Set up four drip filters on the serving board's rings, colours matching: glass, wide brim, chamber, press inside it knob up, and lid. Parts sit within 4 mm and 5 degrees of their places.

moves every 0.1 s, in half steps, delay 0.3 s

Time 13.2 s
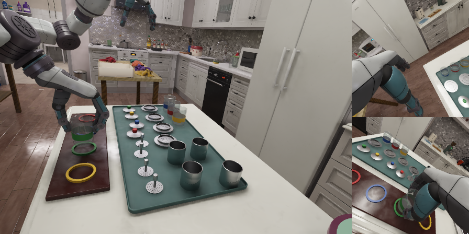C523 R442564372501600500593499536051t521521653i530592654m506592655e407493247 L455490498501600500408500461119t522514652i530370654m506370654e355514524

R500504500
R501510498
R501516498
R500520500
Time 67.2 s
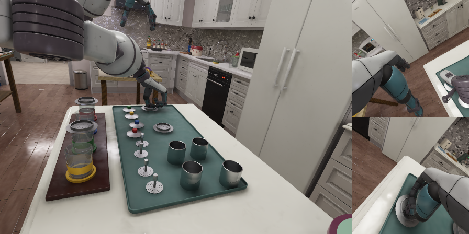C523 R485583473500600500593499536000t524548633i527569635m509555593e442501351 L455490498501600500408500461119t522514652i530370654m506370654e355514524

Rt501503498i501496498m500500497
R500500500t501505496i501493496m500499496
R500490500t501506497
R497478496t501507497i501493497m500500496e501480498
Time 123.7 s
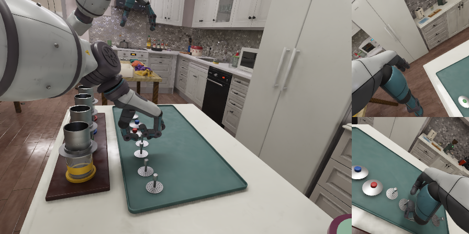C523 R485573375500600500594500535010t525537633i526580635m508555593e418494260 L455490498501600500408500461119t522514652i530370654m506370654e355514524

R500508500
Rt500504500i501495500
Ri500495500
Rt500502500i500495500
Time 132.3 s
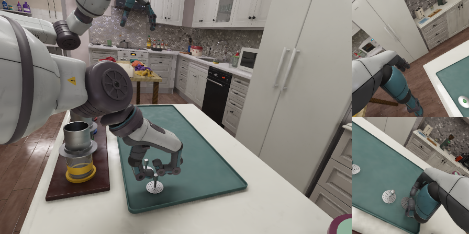C523 R499577341500600500594500535001t524543633i527574635m509554593e404496244 L455490498500600500408500461119t522514652i530370654m506370654e355514524

Rt501502498i501497498m500500498
R500500500t501503497i501496497m500499496
R500488500
R497472501t500504498m500500496
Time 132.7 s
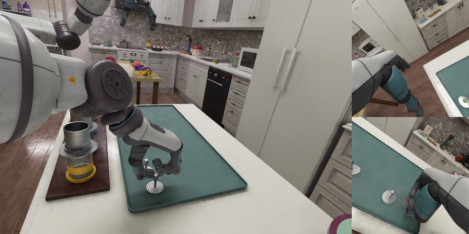C523 R499577341500600500594500535000t524544634i527571636m509554593e404496244 L455490498501600500408500461119t522514652i530370654m506370654e355514524

R490442502m500500496
R481418502t500503499m500500496
R464406504i500497499m500500496
R448410505
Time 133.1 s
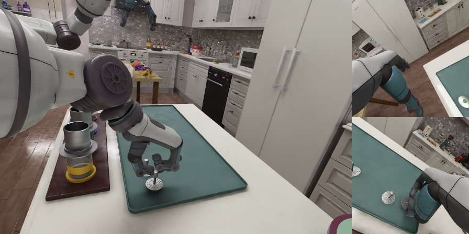C523 R499573341500600500594500535000t524543633i527571636m509554588e403496244 L455490498500600500408500461119t522514652i530370654m506370654e355514524

R434416506m500501497
R426422509t501504499i501496498
R417430509m500501497e469492477
R412438509e467494481
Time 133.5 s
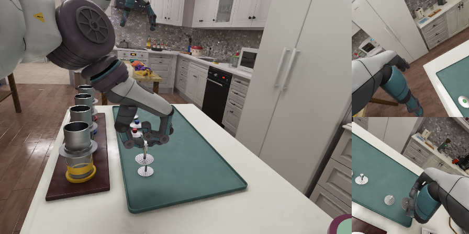C523 R491555342501600501594499535000t524543633i527571636m509554584e398494240 L455490498500600500408500461119t522514652i530370654m506370654e355514524

R407444510i501495497m500501497e467498481
R402456510t501504498e469506482
R405470509e471508483
R412488509e473508486
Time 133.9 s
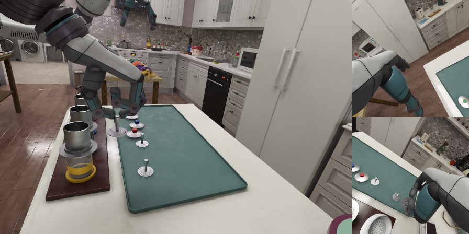C523 R473541344501600500594499535000t524544633i527571636m509555580e391493234 L455490498501600500408500461119t522514652i530370654m506370654e355513524

R440508507e483506489
R469524504
R490522502i500496498
Rt500503499i500497499m500500502
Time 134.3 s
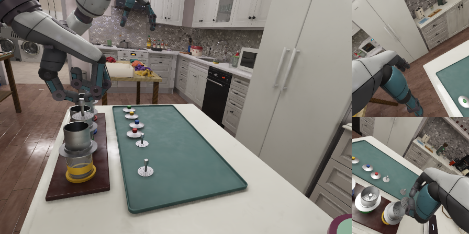C523 R455536345501600500594499535000t524543633i527570636m509556579e385495230 L455490498501600500408500461119t522514652i530370654m506370654e355514524

Rm500499504
Rm500499504
R500500500m500499504
R500504500
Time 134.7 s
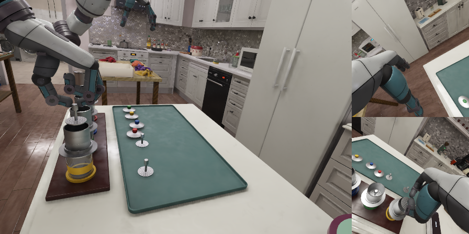C523 R453539346500600500594500535000t524543633i527570636m509556580e383495229 L455490498500600500408500461119t522514652i530370654m506370654e355514524

R500510500
R498520499
R498528499
R498534499
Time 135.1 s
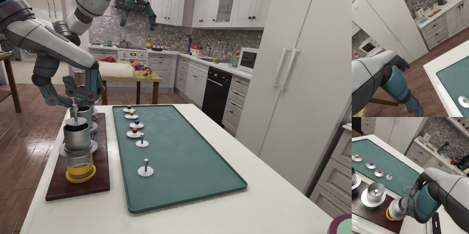C523 R452539346500600500594500535000t524544633i527570636m509554584e383495229 L455490498501600500408500461119t522514652i530370654m506370654e355514524

R500536500
R500532500
R500526500
R500514500
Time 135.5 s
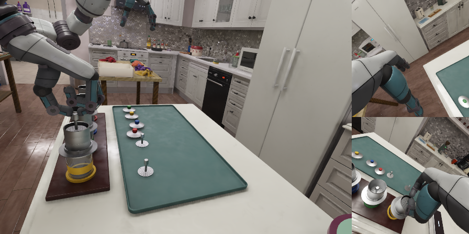C523 R452545345500600500594500535000t524544633i527570636m509554584e383496229 L455490498500600500408500461119t522514652i530370654m506370654e355514524

R500508500
hold
hold
hold
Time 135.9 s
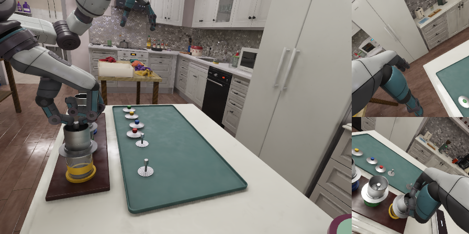C523 R452550345500600500594500535000t524544633i527570636m509554584e383497229 L455490498500600500408500461119t522514652i530370654m506370654e355514524

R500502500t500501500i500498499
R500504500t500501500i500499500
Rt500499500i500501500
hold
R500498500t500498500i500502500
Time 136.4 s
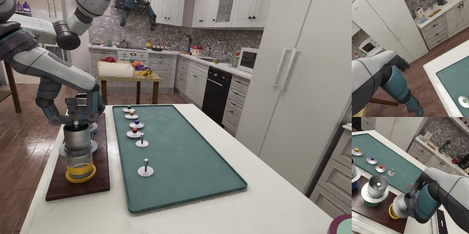C523 R452550345500600500594500535000t524543633i527570636m509554584e383497229 L455490498500600500408500461119t522514652i530370654m506370654e355514524

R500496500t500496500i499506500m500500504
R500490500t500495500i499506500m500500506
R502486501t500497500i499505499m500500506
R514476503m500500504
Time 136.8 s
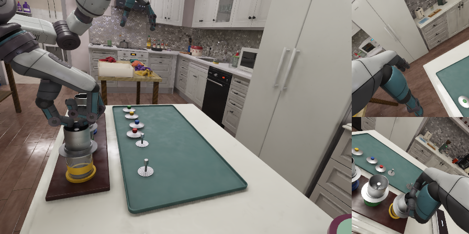C523 R452550345500600500594500535000t524543634i527571636m509554584e383497229 L455490498500600500408500461119t522514652i530370654m506370654e355514524

R532472508t500501500m500500503
R564484515t500498500i500503500
R594504524i500502500e558474539 Le500502500
R608526527
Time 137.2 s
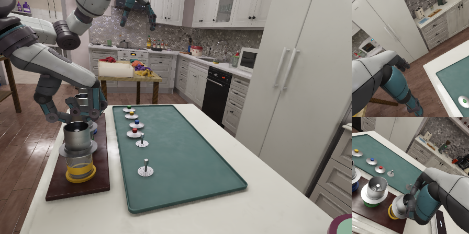C523 R453547346500600500594500535007t524538634i526578635m509554591e383497229 L455490498501600500408500461119t522514652i530370654m506370654e355514524

R609538525
R599560522
R588572521
R569584515499500497500e545504539
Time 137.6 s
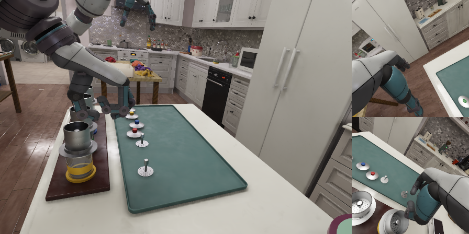C523 R470547350500600500594500535010t524537633i526580635m509554593e394492236 L455490498501600500408500461119t522514652i530370654m506370654e355514524

R548588511e534508531
R526576507
R508554502
R501528498
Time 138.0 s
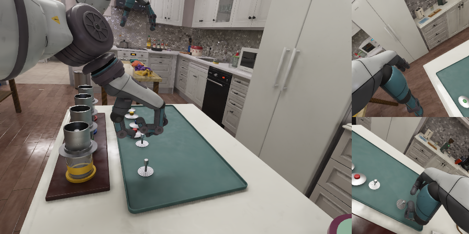C523 R488561354499600500594501535010t524537633i526580635m509554593e405492246 L455490498500600500408500461119t522514652i530370654m506370654e355514524

hold
hold
hold
R499508502
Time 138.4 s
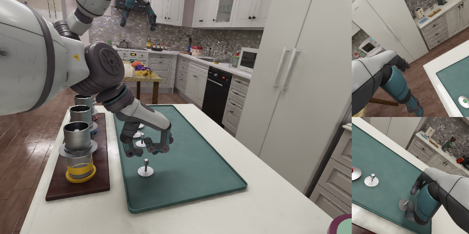C523 R492572355500600500594500535010t524537633i526580635m509554593e408495249 L455490498500600500408500461119t522514652i530370654m506370654e355514524

R500514500
R500520500
R500518500t500503500i500498500
R500514500t500506500i500495500
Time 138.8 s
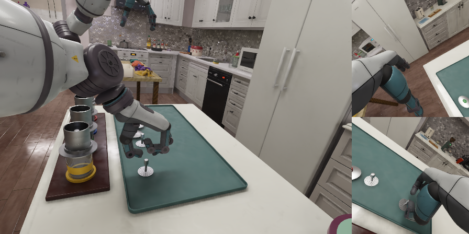C523 R492573355500600500594500535010t524537633i526580635m509554593e408495248 L455490498500600500408500461119t522514652i530370654m506370654e355514524

R500508500
R500504500i500495500
Rt500502500i500495500
Rt500502500i500495500
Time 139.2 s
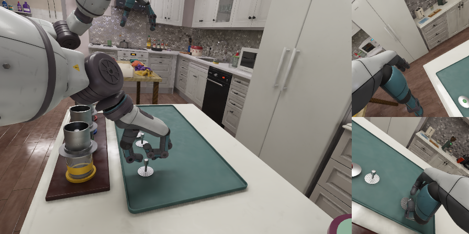C523 R492576355500600500594500535007t524539634i526578635m509554593e409496249 L455490498500600500408500461119t522514652i530370654m506370654e355514524

Rt500503500i500495500
Rt500504500i501495500
Rt500501499i500499499
Rt501502497i501497497m500500497
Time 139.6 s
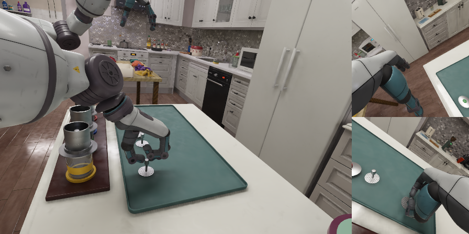C523 R492577355500600500594500535000t524543634i527572636m509554593e409496249 L455490498500600500408500461119t522514652i530370654m506370654e355514524

Rt501503497i501496497m500499496
R500498500t501504498i501495498
R500490500m500500496
R499476502i500496498m500500496
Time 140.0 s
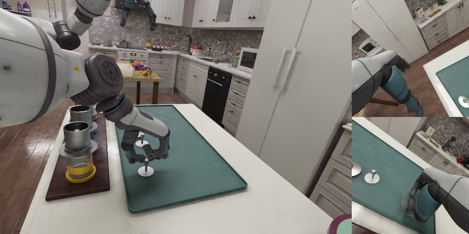C523 R492577355500600500594500535000t524544633i527571636m509554592e409496249 L455490498501600500408500461119t522514652i530370654m506370654e355514524

R495448504t500503499i500498498m500500496
R488424510m500500497e494476495
R472410519m500501498e494470495
R457408532m500501500
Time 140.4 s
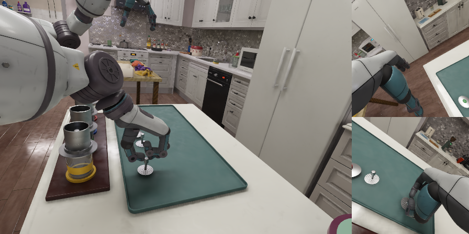C523 R492575355500600500594500535000t524543633i527570636m509554587e408496249 L455490498500600500408500461119t522514652i530370654m506370654e355514524

R442418542
R434428549i501496499
R427440554m500500499
R423448557t501504498i501496498m500500498e514474516
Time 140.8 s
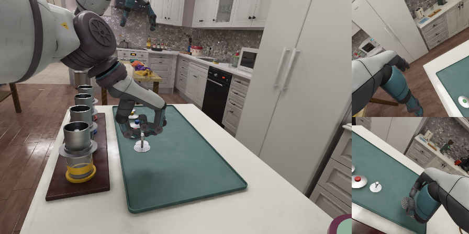C523 R486558359501600500594499535000t524543633i527571635m509554584e407491247 L455490498500600500408500461119t522514652i530370654m506370654e355514524

R420456560i501496497m500501497e519470524
R416462562m500501497e524470528
R413470563m500501497e529476535
R415474564501500503500i500495498e531470541
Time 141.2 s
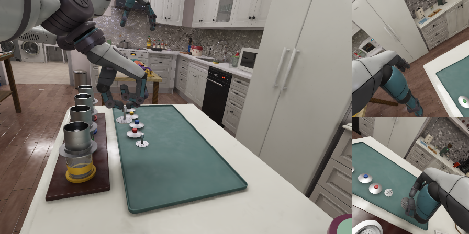C523 R472545369501600500594499535000t524543633i527570636m509555584e409487250 L455490498500600500408500461119t522514652i530370654m506370654e355514524

R413480563
R412484565
R416494562
R424502555e537474564
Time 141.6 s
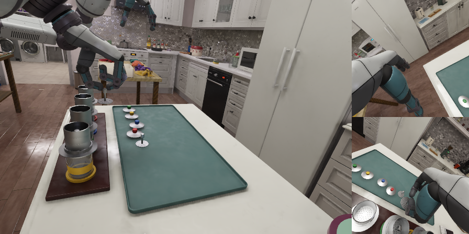C523 R454538382501600500594500535000t524543633i528570635m509556580e414481257 L455490498500600500408500461119t522514652i530370654m506370654e355514524

R446512539e527482543
R470518523e517494527
R489514508
Rt500503499i501497498
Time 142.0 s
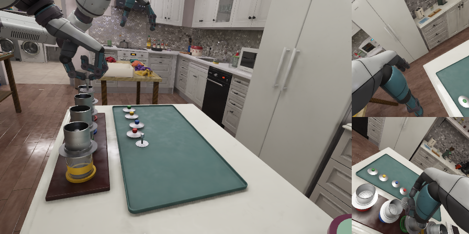C523 R437536394500600500594500535000t524543633i527570636m509556580e422476269 L455490498500600500408500461119t522514652i530370654m506370654e355514524

Rm500499502
Rm500499503
R500500500m500499504
R501504498
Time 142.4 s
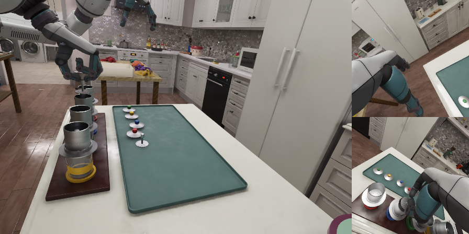C523 R433539397500600500594500535000t524543633i527570636m509556580e424475273 L455490498500600500408500461119t522514652i530370654m506370654e355514524

R501510498
R501520498
R500528500
R500534500
